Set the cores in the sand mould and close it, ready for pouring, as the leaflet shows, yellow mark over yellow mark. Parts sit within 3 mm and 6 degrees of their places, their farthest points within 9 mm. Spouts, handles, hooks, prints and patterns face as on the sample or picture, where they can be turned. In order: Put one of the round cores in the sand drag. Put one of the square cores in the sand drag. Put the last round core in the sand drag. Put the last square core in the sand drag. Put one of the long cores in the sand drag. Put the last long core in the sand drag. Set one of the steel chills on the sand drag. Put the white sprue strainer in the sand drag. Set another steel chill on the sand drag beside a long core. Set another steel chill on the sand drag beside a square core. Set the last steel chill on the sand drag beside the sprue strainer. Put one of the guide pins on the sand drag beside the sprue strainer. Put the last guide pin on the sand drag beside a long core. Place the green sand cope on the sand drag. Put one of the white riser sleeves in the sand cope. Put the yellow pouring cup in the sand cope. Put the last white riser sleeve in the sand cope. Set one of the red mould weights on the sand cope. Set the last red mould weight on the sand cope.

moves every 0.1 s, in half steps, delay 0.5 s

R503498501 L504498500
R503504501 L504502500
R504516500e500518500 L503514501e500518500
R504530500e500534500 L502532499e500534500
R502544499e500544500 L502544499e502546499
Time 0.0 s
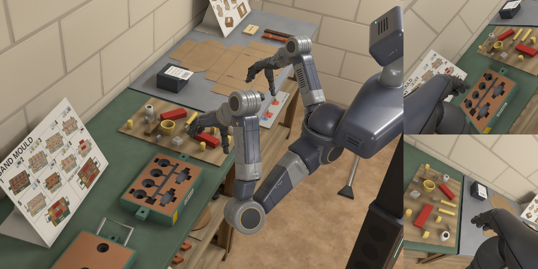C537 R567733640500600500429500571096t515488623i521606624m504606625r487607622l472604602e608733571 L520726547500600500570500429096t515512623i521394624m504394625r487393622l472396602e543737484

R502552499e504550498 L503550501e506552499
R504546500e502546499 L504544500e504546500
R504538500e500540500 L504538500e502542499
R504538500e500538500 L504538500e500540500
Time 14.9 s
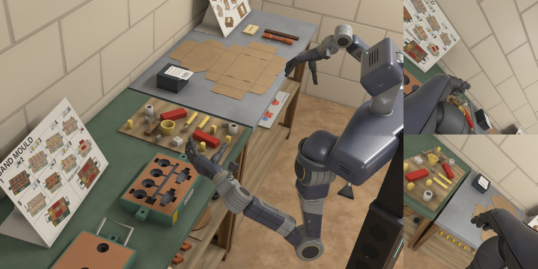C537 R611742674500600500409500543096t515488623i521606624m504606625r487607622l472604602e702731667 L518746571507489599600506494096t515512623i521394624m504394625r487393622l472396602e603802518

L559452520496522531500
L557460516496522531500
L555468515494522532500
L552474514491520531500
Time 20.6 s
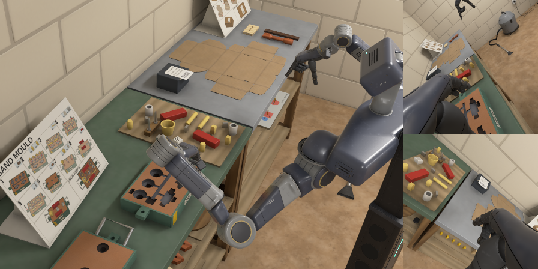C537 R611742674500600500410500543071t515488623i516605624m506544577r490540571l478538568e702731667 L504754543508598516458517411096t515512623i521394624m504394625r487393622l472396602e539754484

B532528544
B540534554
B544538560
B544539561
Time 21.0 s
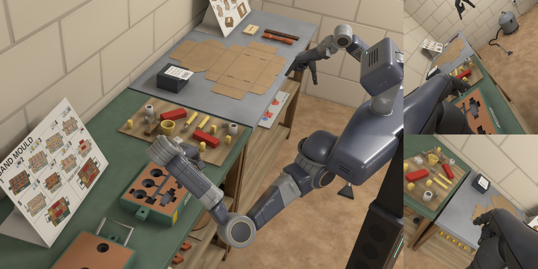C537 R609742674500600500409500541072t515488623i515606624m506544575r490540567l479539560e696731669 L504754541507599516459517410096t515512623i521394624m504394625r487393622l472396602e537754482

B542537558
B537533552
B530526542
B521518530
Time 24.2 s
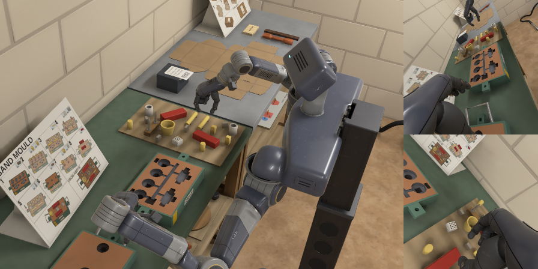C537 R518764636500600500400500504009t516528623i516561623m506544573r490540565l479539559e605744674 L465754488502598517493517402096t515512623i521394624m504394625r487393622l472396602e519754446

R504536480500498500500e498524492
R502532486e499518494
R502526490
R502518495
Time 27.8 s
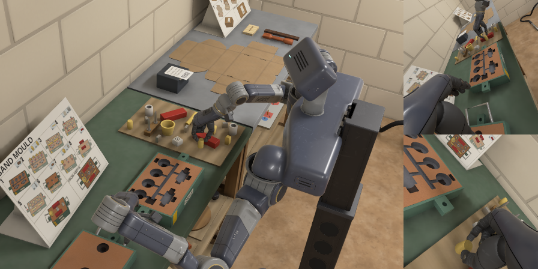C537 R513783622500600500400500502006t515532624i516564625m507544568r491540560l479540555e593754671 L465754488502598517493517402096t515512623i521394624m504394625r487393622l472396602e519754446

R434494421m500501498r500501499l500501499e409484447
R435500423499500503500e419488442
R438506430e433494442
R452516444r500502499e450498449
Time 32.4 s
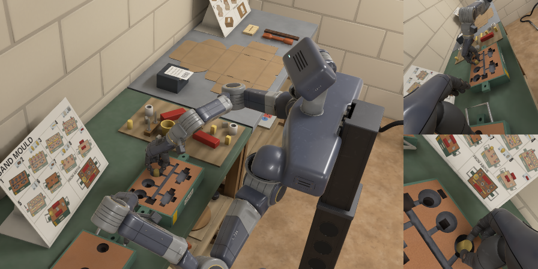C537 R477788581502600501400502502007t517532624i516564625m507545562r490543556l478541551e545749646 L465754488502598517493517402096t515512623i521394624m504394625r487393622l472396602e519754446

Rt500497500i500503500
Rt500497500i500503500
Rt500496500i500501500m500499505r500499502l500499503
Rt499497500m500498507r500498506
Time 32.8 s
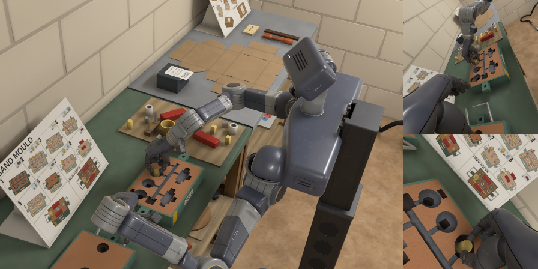C537 R477788581502600501400502502010t516531624i516566625m507545562r490543556l478541551e545749646 L465754488502598517493517402096t515512623i521394624m504394625r487393622l472396602e519754446

R504490503t499497500i499500500m500498507r500499504l501497504
R504474504m500500506r500499503l501499504
R514464520500504500500m500501505r500498503l501499504
R532466542500508500500m500500502r500498503l500501503
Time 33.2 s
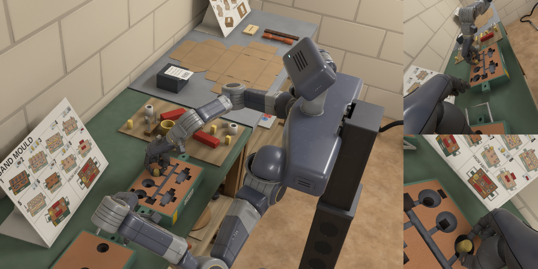C537 R477788581502600501400502502014t516527624i516569625m507544564r490543556l478541552e545750646 L465754488502598517493517402096t515512623i521394624m504394625r487393622l472396602e519754446

R548472565500512500500m499501502r500499503l500500502e542492548
R558478580500514500500e557498556
R561486586500516500500e568506555
R561490586500516500500r500501501e574508550
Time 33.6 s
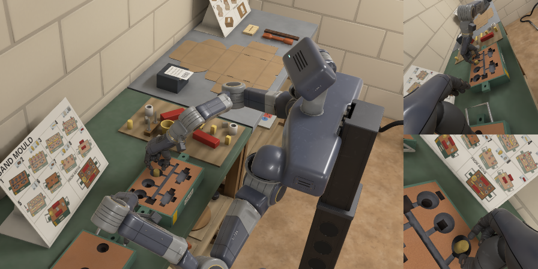C537 R478784582502600501400502503016t515524624i515569625m507543572r490540562l479539557e545748647 L465754488502598517493517402096t515512623i521394624m504394625r487393622l472396602e519754446

R563492585500516500500e582508548
R562494583500516500500r500501501e586512542
R561496586500516500500e588512532
R561496586500516500500e595510529
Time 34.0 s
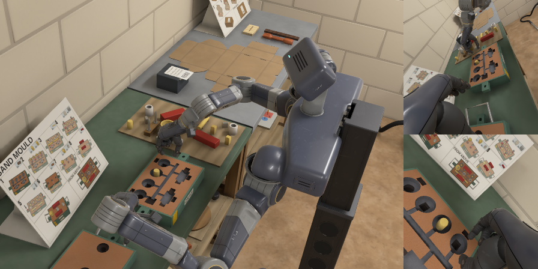C537 R489779599501600500401501514017t515524624i515569625m506544574r490539565l479539559e558748659 L465754488502598517493517402096t515512623i521394624m504394625r487393622l472396602e519754446

R561498586500516500500e598510520
R563500585500516500500e602514512
R563504585500516500500e602512503
R561506586502516499500e600512495
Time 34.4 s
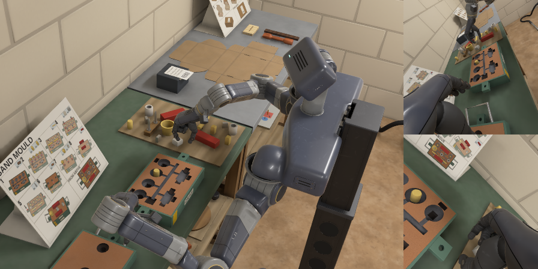C537 R502778618500600500403500526017t515524624i515569625m506544574r490540566l479539559e577750668 L465754488502598517493517402096t515512623i521394624m504394625r487393622l472396602e519754446

R560510584502516499500e597514485
R557514579500514500500e594516478
R545520563500512500500e569516477
R528524538500508500500e542516481
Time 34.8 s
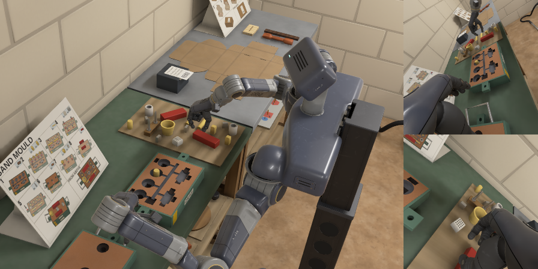C537 R516778637500600499408500538017t515524624i515569625m506544574r490540566l479539559e601753671 L465754488502598517493517402096t515512623i521394624m504394625r487393622l472396602e519754446

R513520516
R504508504
hold
hold
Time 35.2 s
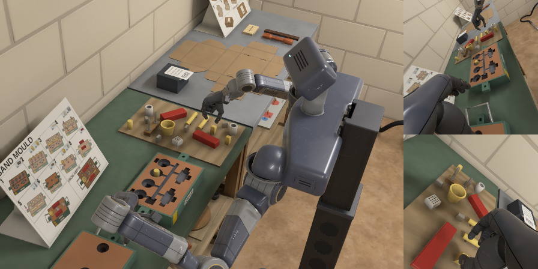C537 R528781654500600500412500548017t515524624i515569625m506544574r490540566l479539559e621757667 L465754488502598517493517402096t515512623i521394624m504394625r487393622l472396602e519754446

hold
hold
hold
R502500499
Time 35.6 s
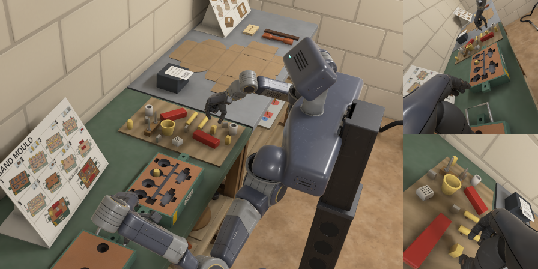C537 R529784656500600500413500549017t515524624i515569625m506544574r490540566l479539559e624759665 L465754488502598517493517402096t515512623i521394624m504394625r487393622l472396602e519754446

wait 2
R502502499
R502520499
R502536499
R502536499
R503528501
R503516501
hold
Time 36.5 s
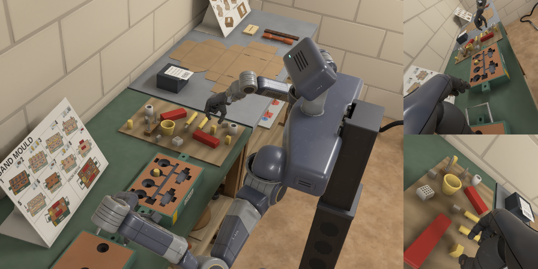C537 R529786655500600500413500549017t515524624i515569625m506544574r490540566l479539559e624760664 L465754488502598517493517402096t515512623i521394624m504394625r487393622l472396602e519754446

hold
Rt500504500i500497500
Ri500496500
Rt500504500i500496500
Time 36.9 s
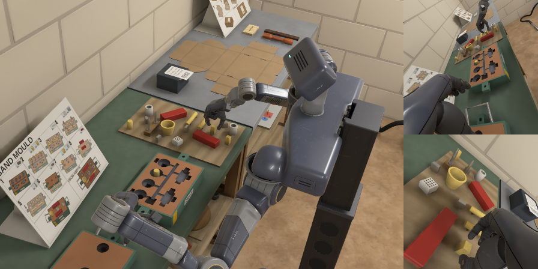C537 R529792655500600500413500549017t515524624i515569625m506544574r490540566l479539559e626763662 L465754488502598517493517402096t515512623i521394624m504394625r487393622l472396602e519754446

Rt499504500i500496500
Ri500496500
Rt500504500i500496500
Rt500504500i500495500
R502500499t500504500i500495500
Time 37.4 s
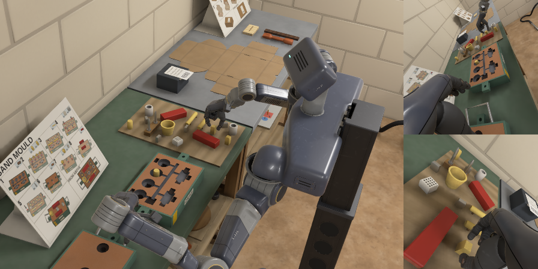C537 R529792655500600500413500549013t516527624i515567625m506544574r490540566l479539559e626763662 L465754488502598517493517402096t515512623i521394624m504394625r487393622l472396602e519754446

Rt500503499i500496499
Rt501508497i501492497m500500497r500500498l500500498
Rt501513496i502487495r500500497l501500497
Rm500500497
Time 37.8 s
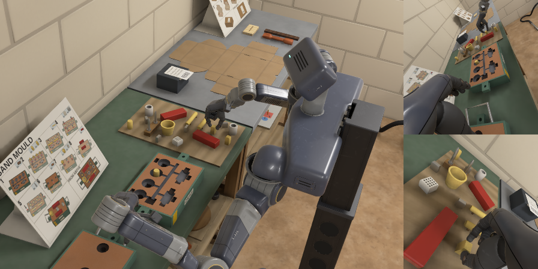C537 R529792655500600500413500549007t515531624i515563626m506544574r490540566l479539559e626763662 L465754488502598517493517402096t515512623i521394624m504394625r487393622l472396602e519754446

R502496499t501514496i502487496m500500497r500500497l501501497
R498476496m500500497r500500497
R492454488t502514496m500500497l500500498e472472525
R475444463m500500497r500500497l500500498e440464537
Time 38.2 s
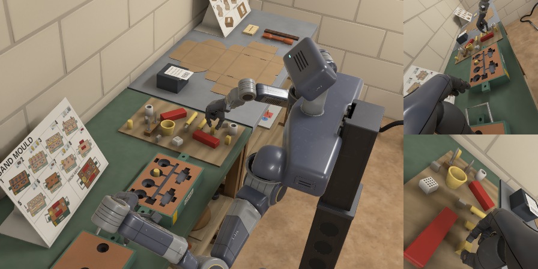C537 R529792655500600500413500549005t515532624i515561625m506544573r490540565l479539558e625764662 L465754488502598517493517402096t515512623i521394624m504394625r487393622l472396602e519754446

R456444439500498500500e405464539
R444454425500496500500m500500497r499501497l500501498e384468531
R437468420500496500500e376474520
R436478418500496500500m500500497e373474506
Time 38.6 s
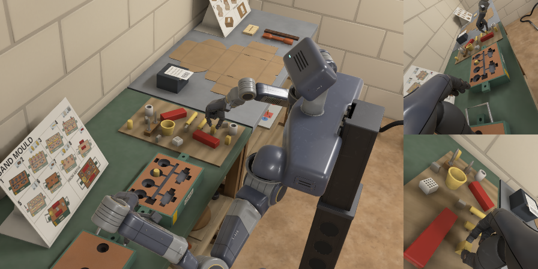C537 R528789655500600500413500549005t515532624i516560625m506544569r491540561l479540555e623761664 L465754488502598517493517402096t515512623i521394624m504394625r487393622l472396602e519754446

R437482415500496500500m500500497r500501499l500501499e375476491
R437488415500496500500e377478477
R436494413501494502500e385482466
R436496413501494502500r500501499e394484459
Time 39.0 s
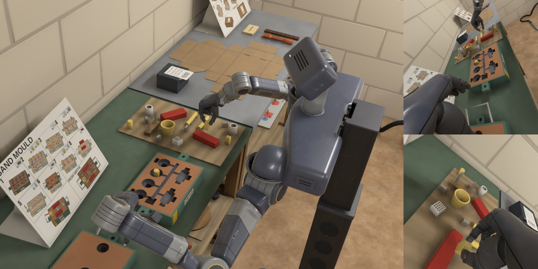C537 R518778641500600500412500547005t515533624i516560625m506545566r490541558l479540552e599754671 L465754488502598517493517402096t515512623i521394624m504394625r487393622l472396602e519754446

R437500415500496500500e402486451
R438506417498496501500e411488444
R443512421499496503500e427496443
R453520434499496503500e445502449
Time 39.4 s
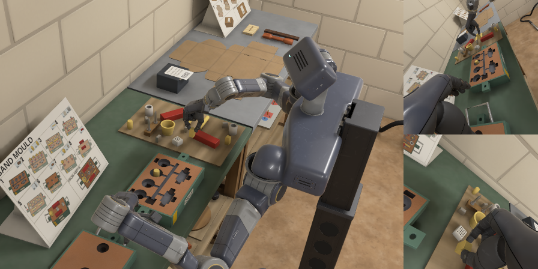C537 R503775622501600500411500545005t515533624i516560625m506545563r490542557l478541551e572749667 L465754488502598517493517402096t515512623i521394624m504394625r487393622l472396602e519754446

R467528452e461504459
R483532475
R496534493
R503522501500498500500
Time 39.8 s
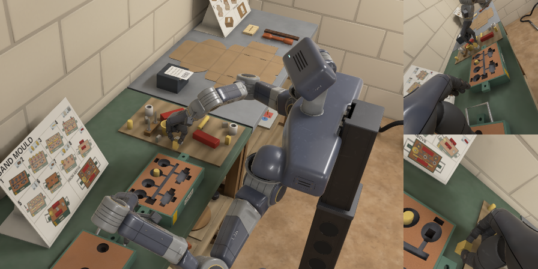C537 R488776603501600500409500542005t515533624i516560625m506545563r490542556l478541551e552746655 L465754488502598517493517402096t515512623i521394624m504394625r487393622l472396602e519754446

hold
hold
R503498501
hold
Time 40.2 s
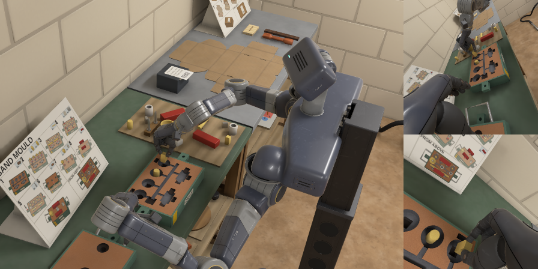C537 R482782594500600500409500541005t515533624i516560625m506545563r490542556l478541551e547748649 L465754488502598517493517402096t515512623i521394624m504394625r487393622l472396602e519754446

R504500503500502500500
R505502502500504500500
R504506500
R503508501
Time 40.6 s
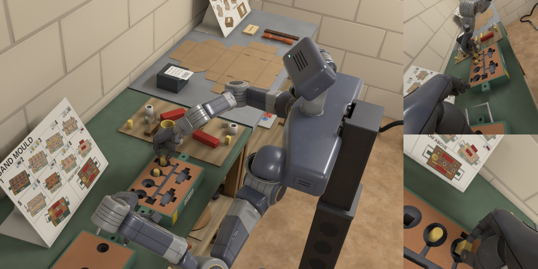C537 R482784594500600500408500540005t515533624i516560625m506545563r490542556l478541551e548749649 L465754488502598517493517402096t515512623i521394624m504394625r487393622l472396602e519754446

R503508501
R503508501
R503508501
R503508501
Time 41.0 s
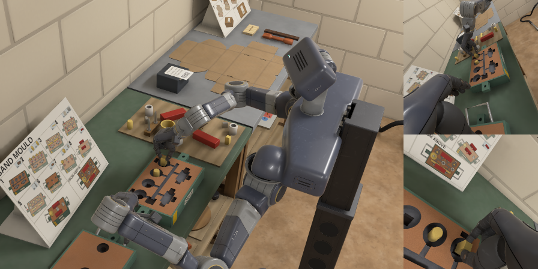C537 R482785594501600500409500541005t515533624i516560625m506545563r490542556l478541551e548749649 L465754488502598517493517402096t515512623i521394624m504394625r487393622l472396602e519754446

R503508501
R503508501
hold
hold
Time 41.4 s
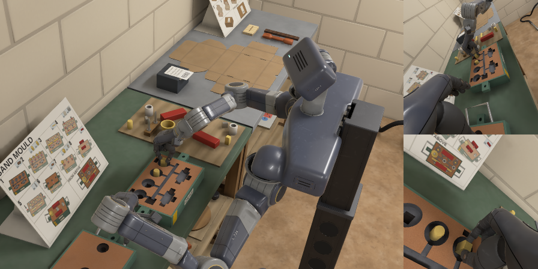C537 R482787594501600500409500541005t515533624i516560625m506545563r490542556l478541551e548751649 L465754488502598517493517402096t515512623i521394624m504394625r487393622l472396602e519754446

R503502501t502511497i502490497r500501500
Rt500504499i500497499r500501500
Rt500499500i500501500r500499500
Rt500498500i500502500r500499500
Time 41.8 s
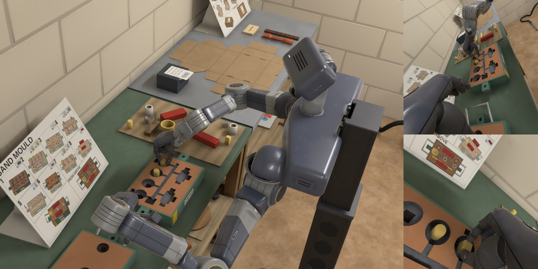C537 R482789594500600500409500541005t515533624i516560625m506545563r490542556l478541551e548751649 L465754488502598517493517402096t515512623i521394624m504394625r487393622l472396602e519754446

Rt500497500i500503500
Rt500496500i499504500
Rt500495500i499505500m500499505r500500503l500500503
Rt500497500m500499504r500499504l500499503
Ri500503500m500499508r500499507l501498506
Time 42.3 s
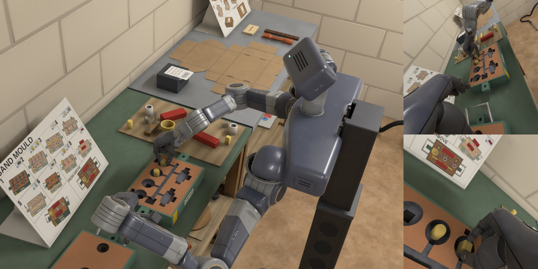C537 R482789594500600500409500541007t515531624i516562626m506545563r490542556l478541551e548751649 L465754488502598517493517402096t515512623i521394624m504394625r487393622l472396602e519754446

hold
R503496501t500496500i500506500r500499504l500500503
R501480502i500507500m500500502r500500502l500500502
R497462508t500496500m500500502r500500502
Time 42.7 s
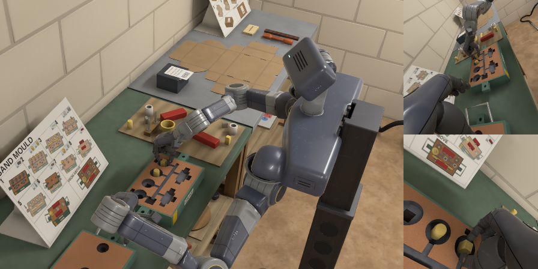C537 R482789594501600500409500541013t515527624i515566625m506544566r490541559l478541553e548752649 L465754488502598517493517402096t515512623i521394624m504394625r487393622l472396602e519754446

R483460533500498500500i500501500m500500502e504474516
R468466561500496500500i500499500l500500501e516474528
R455472581498494501500i500498500m500501501e524482530
R449480590498492501500e524488526
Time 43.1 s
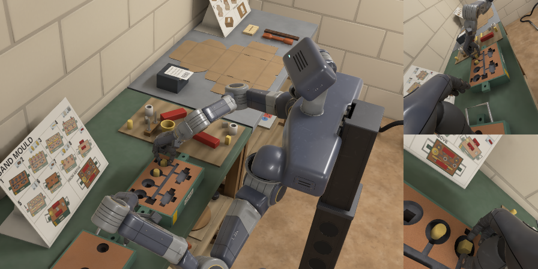C537 R482787594501600500409500541018t515524624i515571625m506543572r490540565l479540558e548751649 L465754488502598517493517402096t515512623i521394624m504394625r487393622l472396602e519754446

R446486594501492502500e520490521
R446490594501492502500e514490515
R446494594500494500500e509492509
R445498595499494503500e502492504
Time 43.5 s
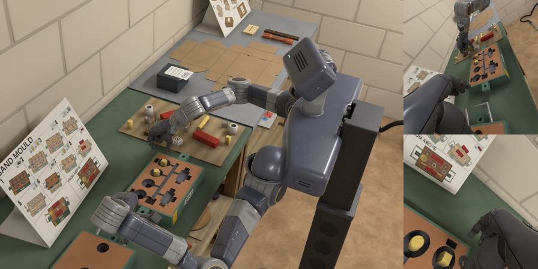C537 R475780606501600500408501539020t515522624i515572625m506543574r490540566l479539559e551746654 L465754488502598517493517402096t515512623i521394624m504394625r487393622l472396602e519754446

R446502594499492503500e495494498
R446504594501492502500e487492491
R449512590501492502500e476492483
R452518582501494502500e473490478
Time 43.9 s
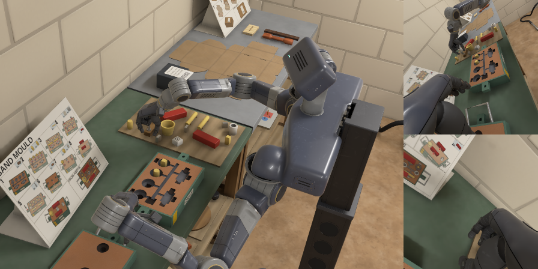C537 R462778627501600500406501533020t515522624i515572625m506544574r490540566l479539560e554743657 L465754488502598517493517402096t515512623i521394624m504394625r487393622l472396602e519754446

R467524559501496502500e476498479
R482526531
R495518512
hold
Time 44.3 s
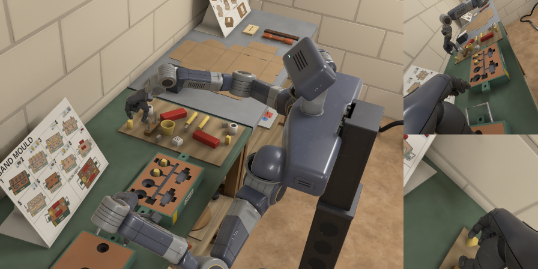C537 R450779647500600499404501527020t515522624i515572625m506544574r490540566l479539560e551741656 L465754488502598517493517402096t515512623i521394624m504394625r487393622l472396602e519754446

hold
hold
R502520499
R502538499500498500500
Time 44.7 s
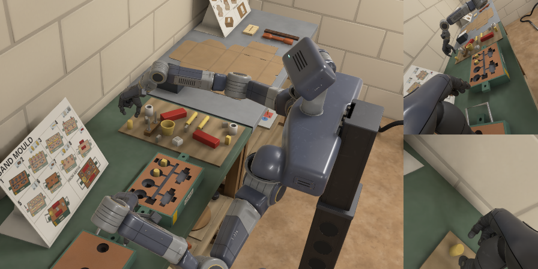C537 R444784656500600499403500526020t515522624i515572625m506544574r490540566l479539560e548742652 L465754488502598517493517402096t515512623i521394624m504394625r487393622l472396602e519754446

R502538499
R502528499500500500500
R504514500
R504504500
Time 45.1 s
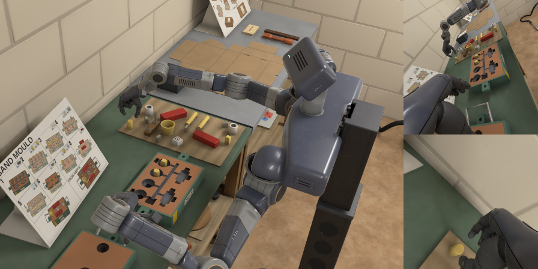C537 R444786656500600500403500526020t515522624i515572625m506544574r490540566l479539560e548743652 L465754488502598517493517402096t515512623i521394624m504394625r487393622l472396602e519754446

hold
Rt500503500i499497500
Rt500504500i499496500
Rt500504500i500496500
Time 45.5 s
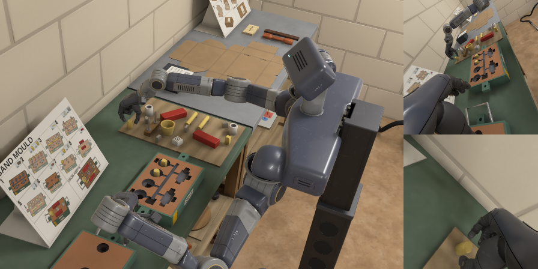C537 R444793656500600500403500525020t515522624i515572625m506544574r490540566l479539560e548746651 L465754488502598517493517402096t515512623i521394624m504394625r487393622l472396602e519754446

Rt500504500i500495500
Rt500504500i500495500
Ri500495500
Rt500504500i500495500
Rt500501500i500497500
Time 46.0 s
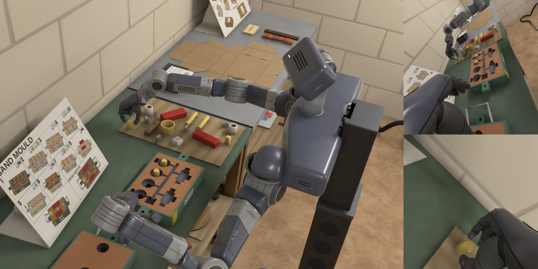C537 R444793656500600500403500525016t515525624i515569625m506544574r490540566l479539560e548746651 L465754488502598517493517402096t515512623i521394624m504394625r487393622l472396602e519754446

Rt501504499i501495499
Rt501510497i502490496m500500497r500500497l500500498
R503496501t501514496i502486495l501500497
R504484496m500500497r500500497
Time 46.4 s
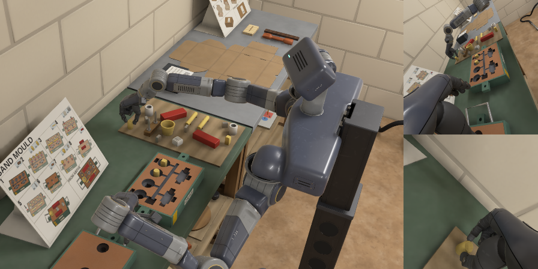C537 R444793656500600500403500525010t515529624i515564626m506544574r490540566l479539560e548746651 L465754488502598517493517402096t515512623i521394624m504394625r487393622l472396602e519754446

R507468483t501514496m500500497r500500497l501501498
R512464456m500500497l500500498
R518468428m500500497r500500497l500500498
R520472411e498492501
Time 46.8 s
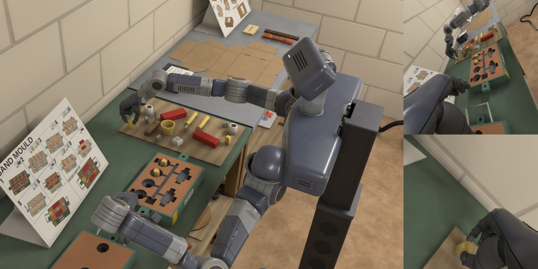C537 R444792656500600500403500525008t515530624i516562625m506544572r490541564l479540558e548746651 L465754488502598517493517402096t515512623i521394624m504394625r487393622l472396602e519754446

R520476407m500500497r500500497l500501498e494490496
R521480404e488494490
R522484402e483496484
R522484402m500500497r499501498l500501498e479494479
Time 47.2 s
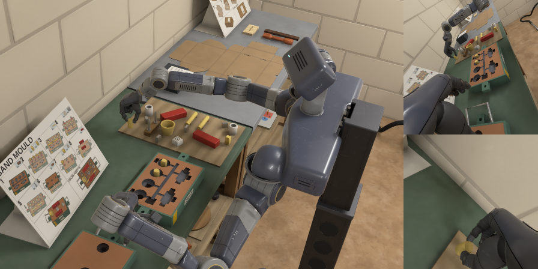C537 R446786646500600500403500525008t515530624i515562625m506544568r491540561l479540555e549745652 L465754488502598517493517402096t515512623i521394624m504394625r487393622l472396602e519754446

R520486402e476494474
R522488402e473498469
R523488403m500501499r500502499e472494467
R521490404e470492462
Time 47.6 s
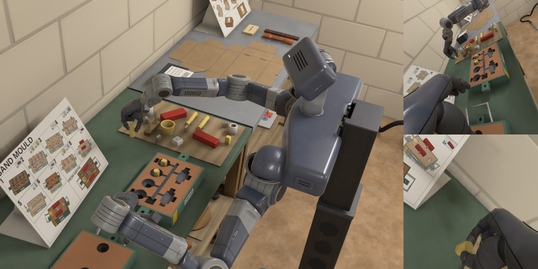C537 R450781625500600500403500525008t515530624i515562625m507544566r491540558l479541553e547743651 L465754488502598517493517402096t515512623i521394624m504394625r487393622l472396602e519754446

R520490402e466490454
R522492402
R522492402
R523494403
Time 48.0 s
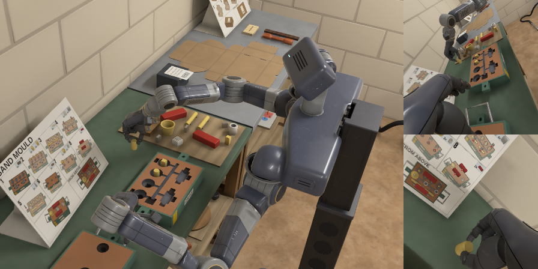C537 R455779603500600500403500525008t515530624i515562625m507544563r490542556l478542551e542742645 L465754488502598517493517402096t515512623i521394624m504394625r487393622l472396602e519754446

R521498404
R520502407e474494435
R520504411e478490437
R518512428
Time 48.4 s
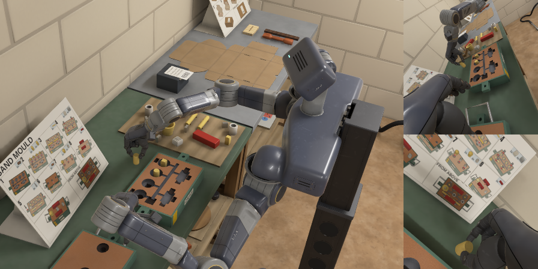C537 R459777581500600500403500525008t515530624i515562625m507545562r490543556l478542551e535740634 L465754488502598517493517402096t515512623i521394624m504394625r487393622l472396602e519754446

R514520448
R507526474
R504530494
R504520503
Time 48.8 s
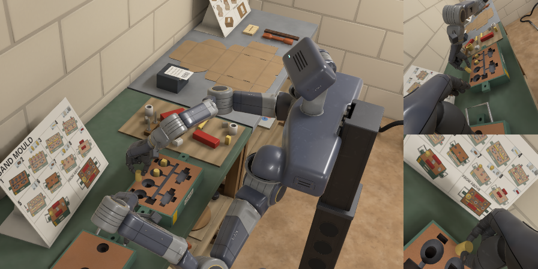C537 R463778560500600500403500525008t515530624i515562625m507545562r490543556l478542551e529739621 L465754488502598517493517402096t515512623i521394624m504394625r487393622l472396602e519754446

hold
hold
hold
R503500501
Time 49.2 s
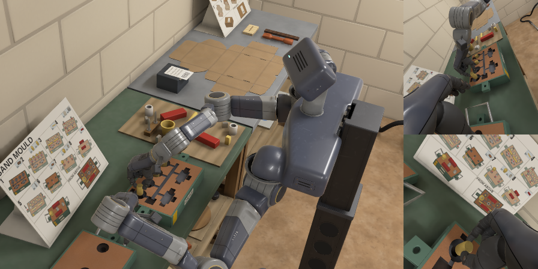C537 R465784552500600500403500525008t515530624i515562625m507545562r490543556l478542551e528742615 L465754488502598517493517402096t515512623i521394624m504394625r487393622l472396602e519754446

R500506500501500502500
R500510500503500501500
R503508501
R503508501
R503508501
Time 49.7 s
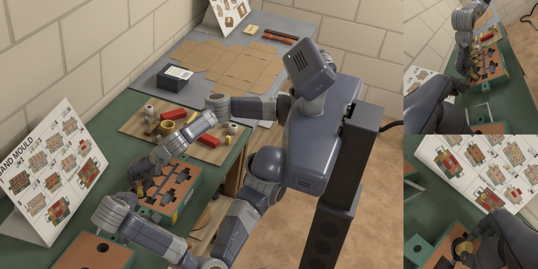C537 R465784553500600500403500525008t515530624i515562625m507545562r490543556l478542551e529743615 L465754488502598517493517402096t515512623i521394624m504394625r487393622l472396602e519754446

R503510501
R504510503
R504506503
R503502501
